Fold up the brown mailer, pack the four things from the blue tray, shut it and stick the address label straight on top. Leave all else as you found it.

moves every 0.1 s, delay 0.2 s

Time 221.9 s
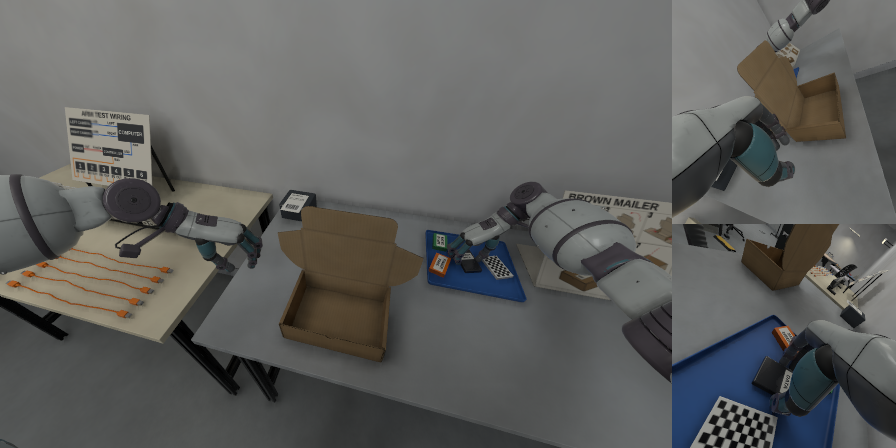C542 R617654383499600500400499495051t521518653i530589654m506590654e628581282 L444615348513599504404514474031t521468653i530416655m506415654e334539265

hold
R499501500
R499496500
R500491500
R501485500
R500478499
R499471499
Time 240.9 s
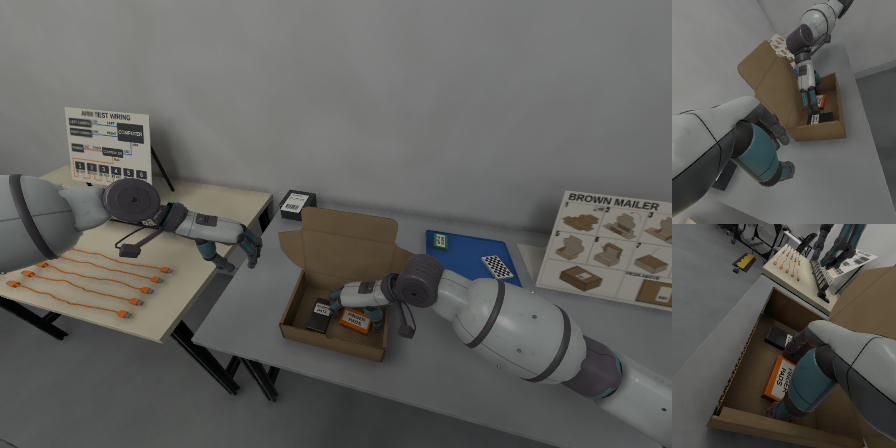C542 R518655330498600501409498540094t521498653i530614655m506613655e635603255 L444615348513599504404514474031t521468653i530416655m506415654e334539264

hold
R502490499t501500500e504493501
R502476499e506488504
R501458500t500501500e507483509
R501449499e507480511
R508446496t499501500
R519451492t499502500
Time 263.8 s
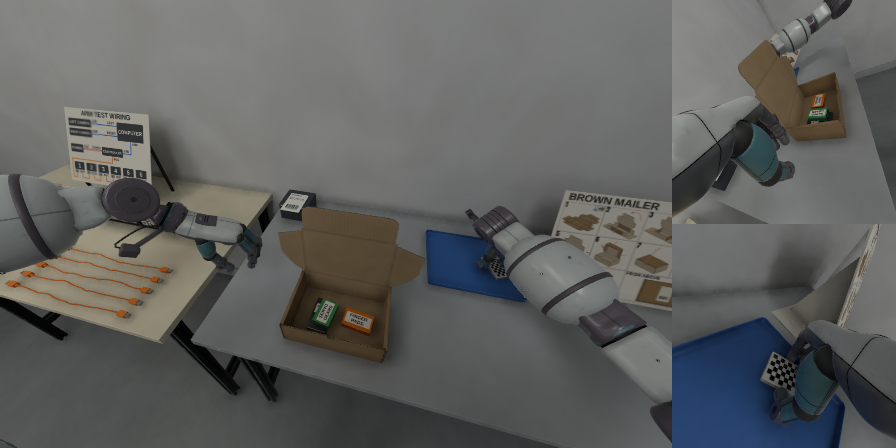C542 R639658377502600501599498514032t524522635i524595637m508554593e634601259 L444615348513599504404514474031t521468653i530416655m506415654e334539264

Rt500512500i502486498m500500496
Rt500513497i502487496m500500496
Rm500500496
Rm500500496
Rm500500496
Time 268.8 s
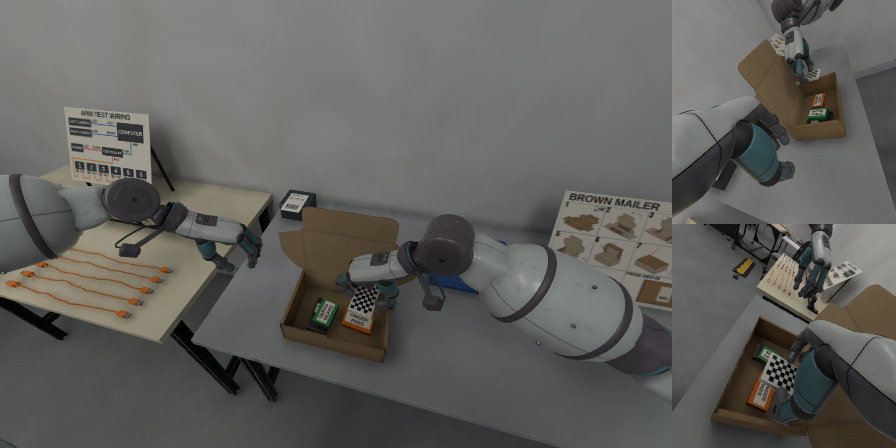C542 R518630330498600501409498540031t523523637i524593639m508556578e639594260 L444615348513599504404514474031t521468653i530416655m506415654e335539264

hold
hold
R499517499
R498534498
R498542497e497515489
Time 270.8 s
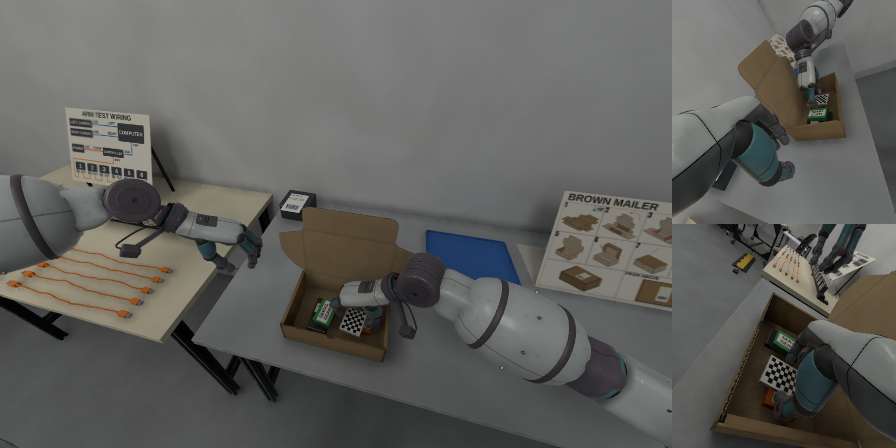C542 R517652329498600502409498541034t520522645i522598648m508556578e636603256 L444615348513599504404514474031t521468653i530416655m506415654e334539265

Rt501494501
Rt502493502
R502502500t502493501
R502492500t502493501
R501480500t502493501
R500464499500500501500t500498501m500499502
R499454496t500501501i500501500m500499507
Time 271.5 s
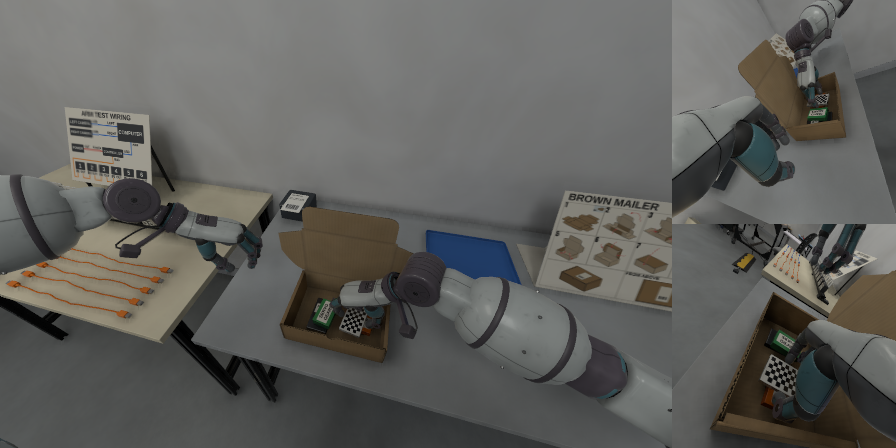C542 R518650329498600501409498541040t522516646i522598648m508556578e636602256 L444615348513599504404514474031t521468653i530416655m506415654e334539264

R499452495t499501500
R499458496i500501500m500500507
R500475498i500501500m500500507
Rm500499506
Rm500499504
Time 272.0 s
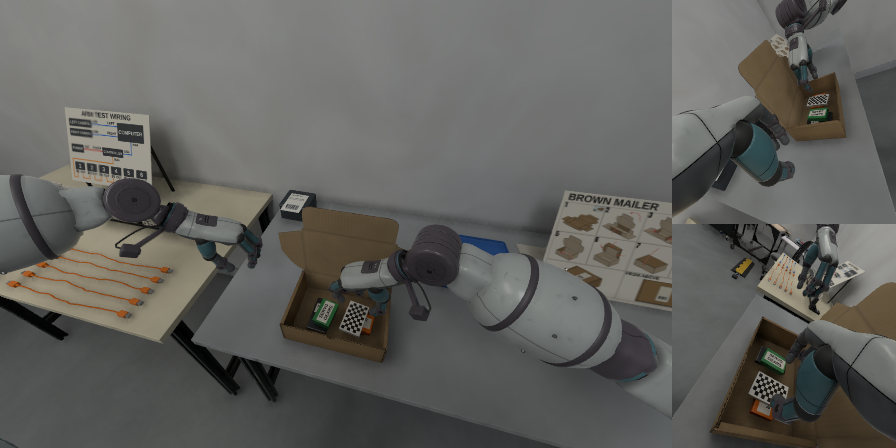C542 R517627327497600502409497541041t521516647i522599648m508555588e638594260 L444615348513599504404514474031t521468653i530416655m506415654e334539264

R500500500m500500502
hold
Rt501497502i500505503m500500506
Rt504488505i502514506m499504525
Rt500479506i505523506m497530551
Rt496479504i506520503m497558552
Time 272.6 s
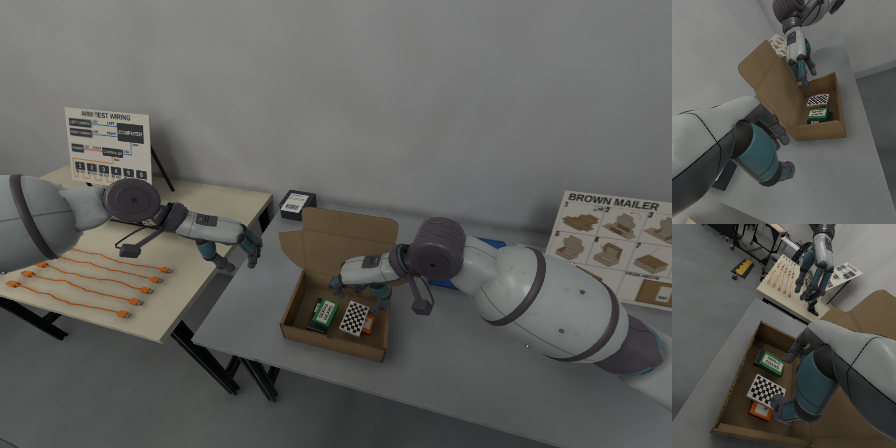C542 R517627327497600501409497541044t522514648i522603650m508554596e638594260 L444615348513599504404514474031t521468653i530416655m506415654e334539264

Rt497483500i506510500m499568532
Rt500491499i504506499m500546510
Ri502504499m500522501
Rm500507500
R502498499
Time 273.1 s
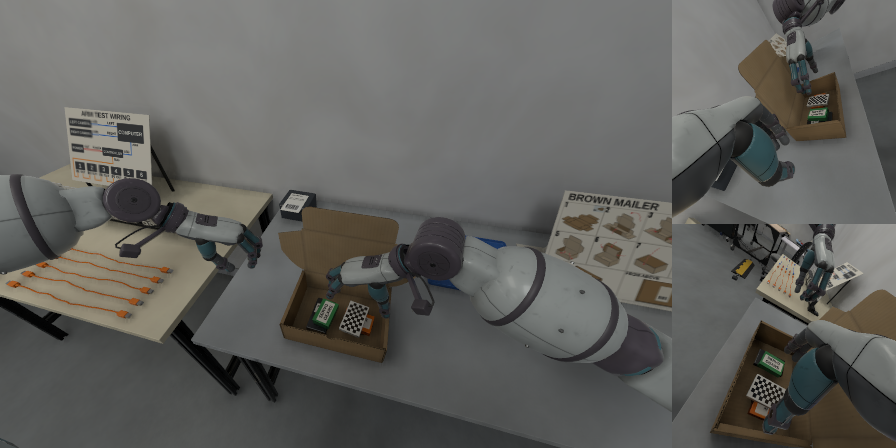C542 R517627327497600501409497541119t521487652i530628654m506626655e638594260 L444615348513599504404514474031t521468653i530416655m506415654e334539264

R513490496e512489493
R526483492500501500500
R537485488500507500500
R541493485499512500500
R543497485499515499500
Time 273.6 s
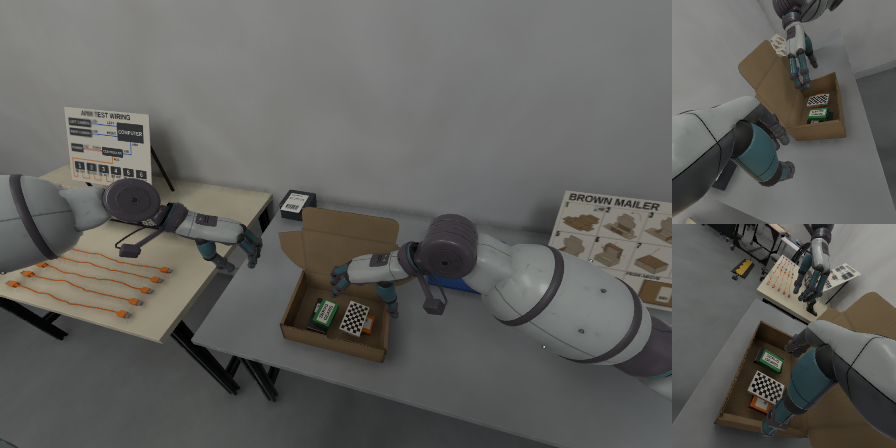C542 R527622324497600502410497544119t522486652i530630654m506630655e646589253 L444615348513599504404514474031t521468653i530416655m506415654e334539264

R543497486499517499500t500506502i500498501m500499500 Lt500499500i500502500m500501500
R542498486499517499500t500509501i500495501m500495500 Lt500496500i500505500m500504500
R541498487499516499500
R535498488499514498500t500505500i500495500m500496500e518479466 Lt500496500i500505500m500504500
R528498491499511499500t499504500i500495500m500495500 Lt500497500i500505500m500504500
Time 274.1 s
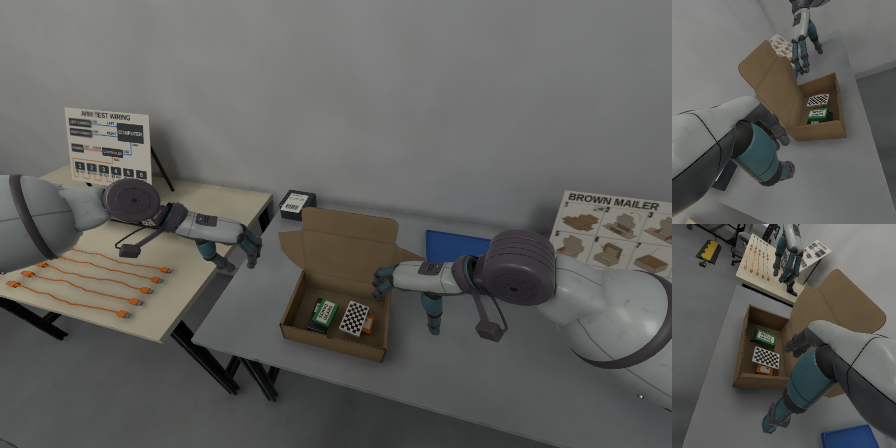C542 R547620317498600501425498566112t522494653i530626655m506627655e659581230 L444615348513599504404514474026t521466653i530419655m506418654e334539264

R515499495499506499500t500505500i500495500 Lt500497500i500505500m500504500
Rt500505500i500495500m500495500 Lt500497500i500505500m500504500
Rt500505500i500495500m500495500 Lt500497500i500505500m500504500
R500500501t500505500i500495500m500495500 Lt500497500i500505500m500504500
Rt500505500i500495500m500495500 Lt500497500i500506500m500504500
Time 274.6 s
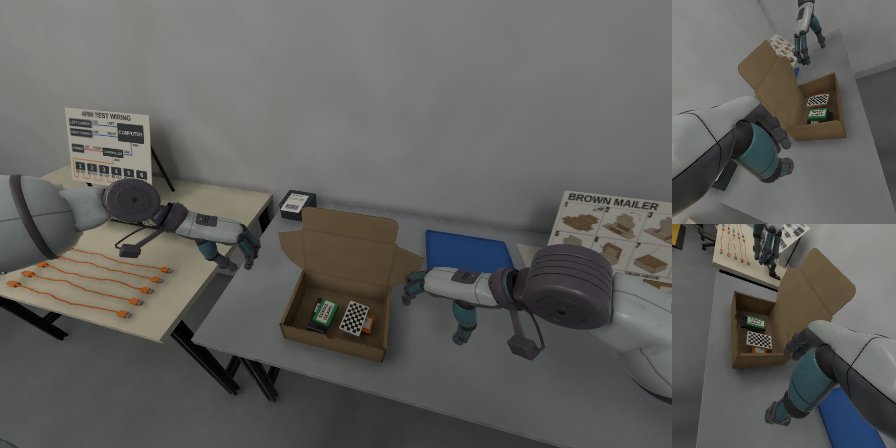C542 R556620314500600500435500576097t522501653i530617655m506620655e662576223 L444615348513599504404514474015t521461653i530427655m506424654e334539264

Rt500505500i500495500m500495500 Lt500497500i500506500m500504500
Rt500505500i500495500m500495500 L500500500t500496500m500504500
Rt500504500i500495500m500495500 Lm500504500
Rt500504500i500495500m500495500 Lt500496500m500504500
Rt500504500i500495500m500495500 Lt500496500i500501500m500505500
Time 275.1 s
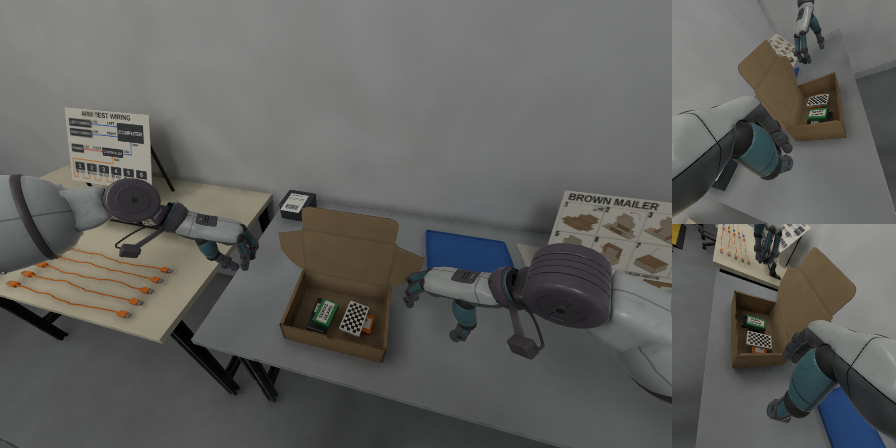C542 R557620314500600500434500575082t522508653i530609655m506612655e662576223 L444615348513599504404514474003t522456653i530435655m506430654e334539264

Rt500504500i500495500m500495500 Lt500496500
Rt500504500i500495500m500495500 Lt500496500
Rt500504500i500495500m500495500 Lt500499500i500501499m499500500
Rt500504500i500495500m500495500 Lt500495498i500505498m500502499 B495502500
Rt500504500i500495500m500495500 Lt501489496i500509496m500504498 B485506500
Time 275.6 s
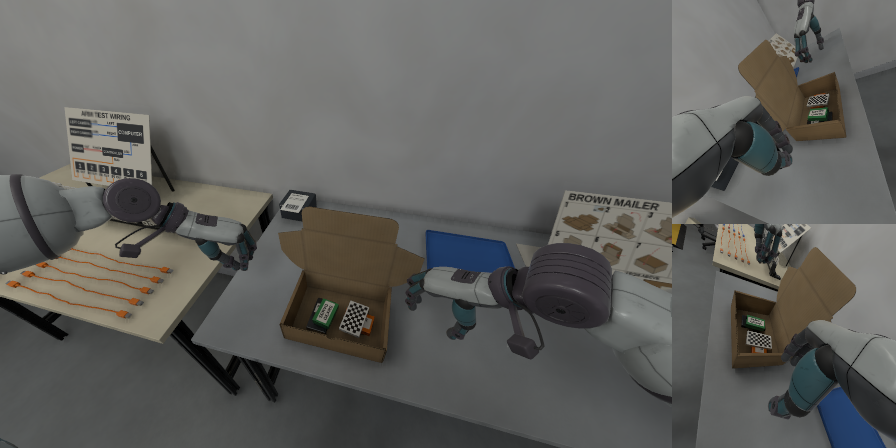C542 R557620314500600500434500575068t522514653i530601655m506604655e662576223 L444615348513599504404514474000t522451653i530435655m506436654e334539264

Rt500504500i500495500m500495500 Lt501486495i499510496m501505498 B471511500
Rt500504500i500495500m500495500 Lt501494498i499505498m500501500 B459515500
Rt500504500i500495500m500495500 Lt501499500i500502500m500498501 B449518501
Rt500504500i500495500m500495500 Lt501500500i500501500 B443521501
Rt500504500i500495500m500495500 Li500502499 B440522501
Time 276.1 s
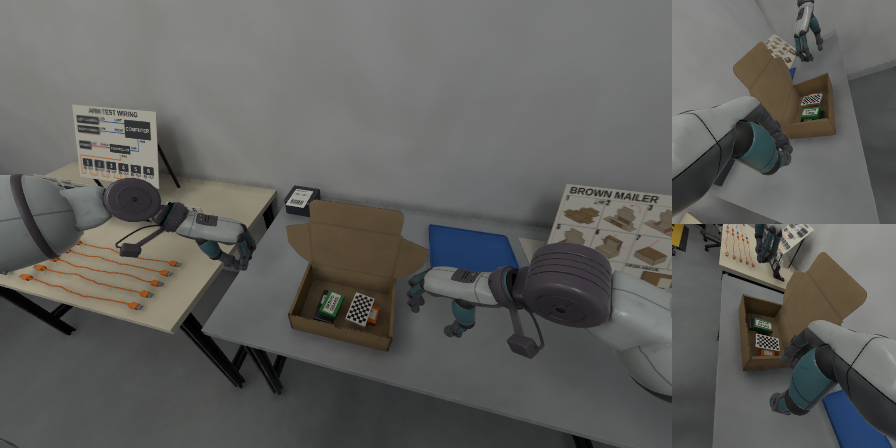C542 R556620313500600499434500575054t522520653i530594655m506596655e660576220 L444615348513599503404513474000t521449652i530436654m506438653e332539261

Rt500504500i500495500m500495500 Lt500499499i500502499 B441522500
Rt500504500i500495500m500495500 L500501501 B444521500
Rt500504500i500495500m500495500 B450519500
Rt500504500i500495500m500495500 B458516501
Rt500504500i500495500m500495500 Lt501498500 B469511501
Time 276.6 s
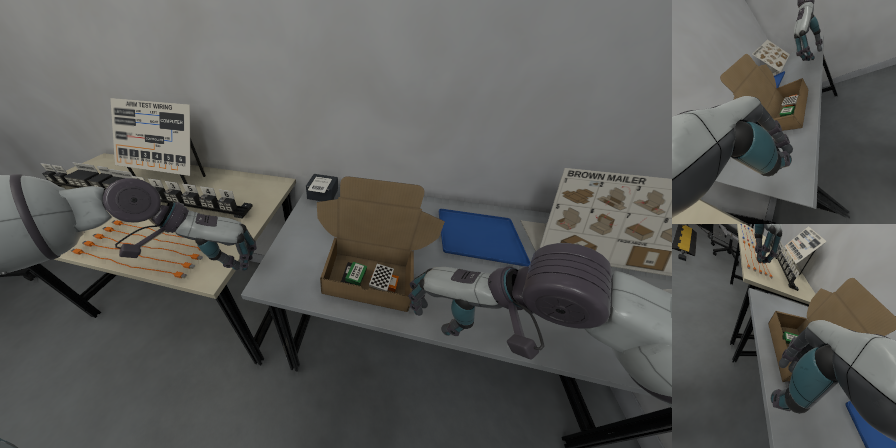C542 R557620314500600500434500575041t522526653i530586655m506588655e661576221 L444615348513599504404514474000t521451652i530436654m506437654e333540263

Rt500504500i500495500m500495500 B482506500
Rt500505500i500495500m500495500 Li500502499
Rt500505500i500495500m500495500
Rt500505500i500494500m500495500
Rt500505500i500494500m500495500
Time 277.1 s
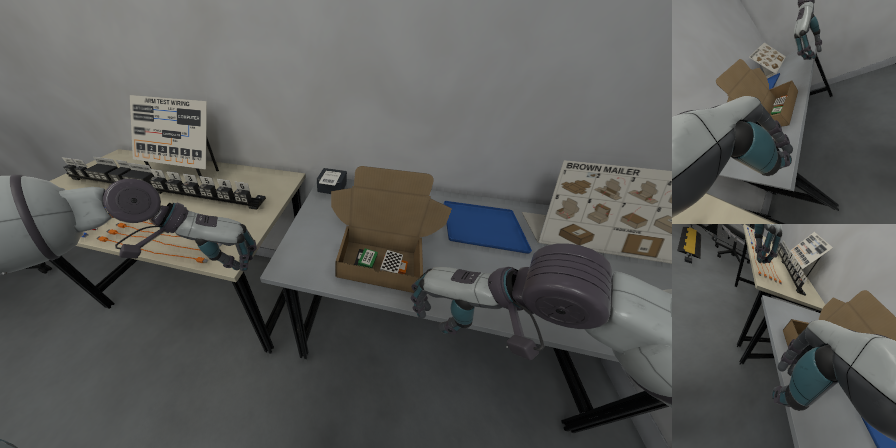C542 R557619314500600500434500575027t522532653i530578655m506580655e663576224 L444615348513599504404514474000t521451653i530436654m506437654e335540265

Rt499505500i500494500m500494500
Rt499505500i500494500m500494500
Rt500505500i500494500m500494500
Rt500505500i500495500m500494500
Rt500505500m500494500
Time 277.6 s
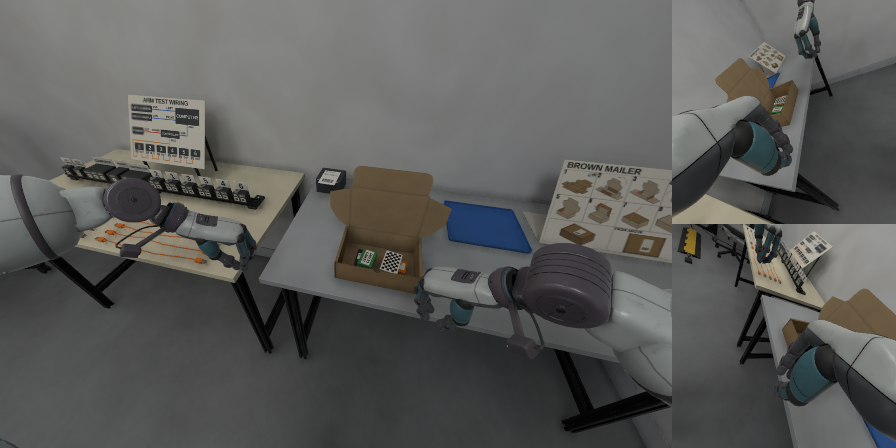C542 R557620314500600500434500575009t521540653i530568655m506571655e663576223 L444615348513599504404514474000t521451653i530436654m506436654e335540265

Rt500505500
Rt500506500
Rt500506500e498507499
Rt500504500i500499500e495517497
Rt500505498i500496498m500498499e492523496
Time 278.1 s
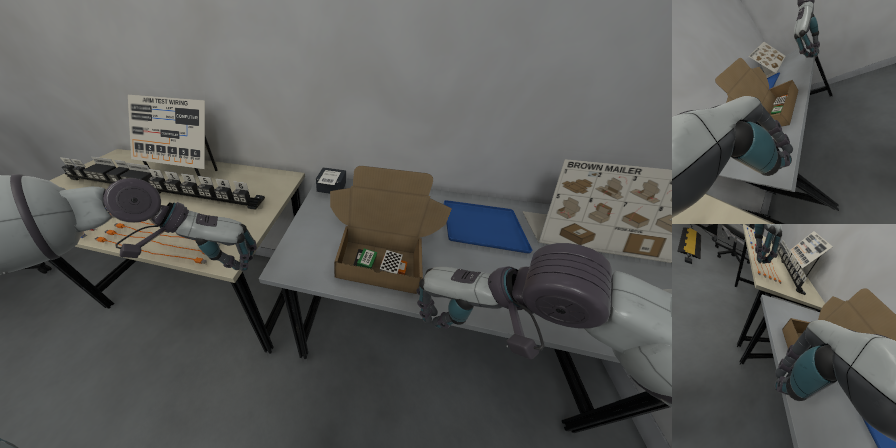C542 R557620314500600500434500575000t521548654i530565655m506565655e662577223 L444615348513599504404514474000t521451653i530436654m506436654e334539264

Rt501507497i500494497m500497498e491524496
Rt501511496i500492497m500496498e490525496
Rt501507498i500495498m500499499e488526496
Rt500502499i500497499m500501500e487527497
Ri500498499e486528497
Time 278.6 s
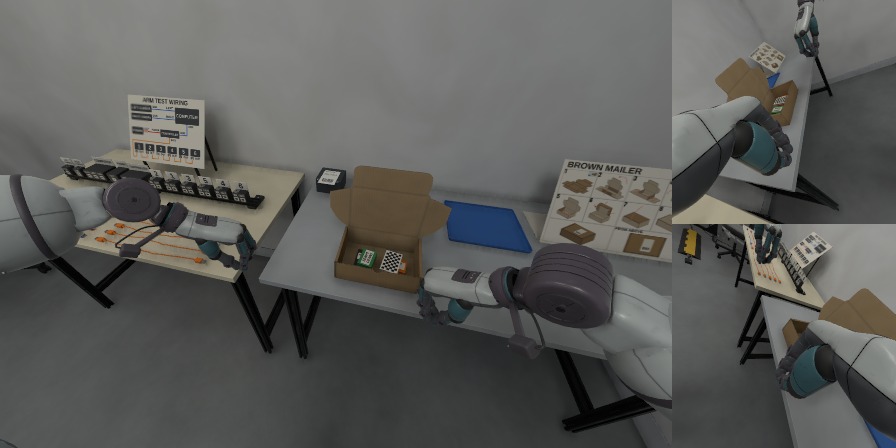C542 R557620314500600500434500575000t521551653i530564655m506562653e657589220 L444615348513599504404514474000t521451653i530436654m506436654e334539264

Re484529498
Rt500502499e483529498
Re483527498
hold
hold
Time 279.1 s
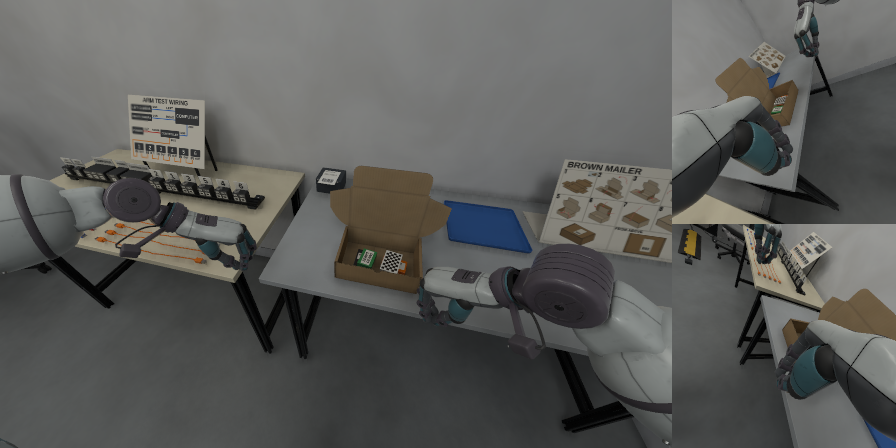C542 R557620314499600500434500575000t521550652i530565654m506563653e649604219 L444615348513599504404514474000t521451653i530436654m506436654e334539264

hold
R514501517
R527502534501499501500
R535502542503495505500e502497500
R536503541506491509500t501503500 L504501501500499500500
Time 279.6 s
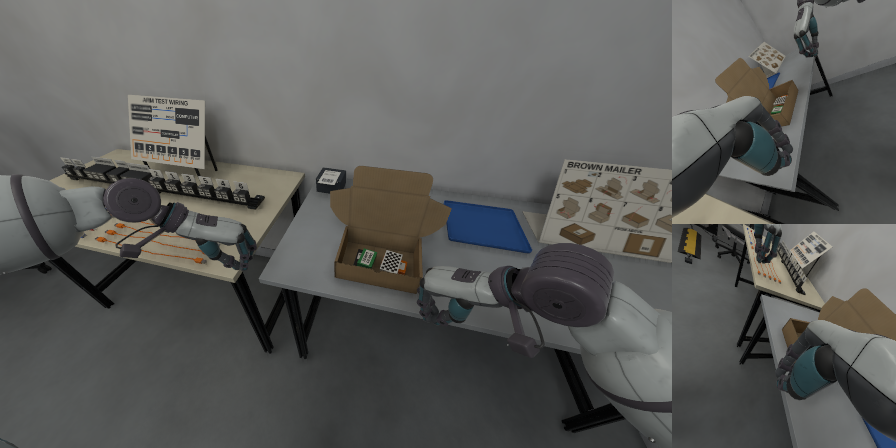C542 R560620318500600500434500575000t521550652i530564654m506563653e649604220 L444615348513599504404514474000t521451653i530436654m506436654e334540265

R535503538507490511500 L519502504499493501500
R532503535507491511500 L537504507498486502500
R531503536507491510500i499497499 L547505509498482502500
R532503537507490510500 L549505511499481502500
R531503540507490511500 L551505511499480502500
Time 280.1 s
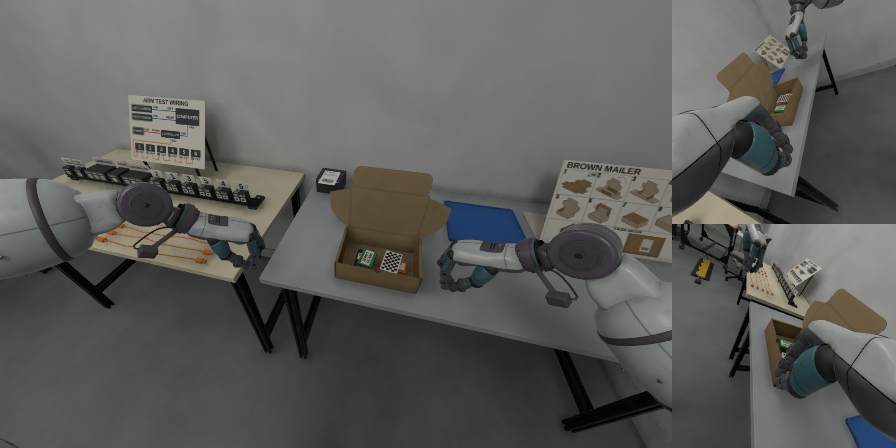C542 R579621341481598509424479561000t521550653i530565655m506563653e648605221 L457617351511599503410511458000t521451653i530436654m506436654e338550272

R529503543507490511500 L553504511499479502500
R526503546508489511500 L555504512500478502500
R523502548508489511500t500502499i500498499 L555505512500478502500e547553545
R519503550507489511500 L555505512499478502500e555551546
R516502552507490510500 L555504512499479503500e562548546
